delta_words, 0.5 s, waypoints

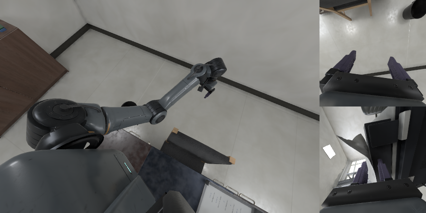R 229 606 -1008, -38 14 -92, 5 99 13, 32. L 262 605 346, 0 100 0, -65 0 76, 94. Base. Head 50 69. Camera 1656, 0 93 36, 100 0 0

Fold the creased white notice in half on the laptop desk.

R right 0 tipaway 0 close 32 L right 0 B500500500
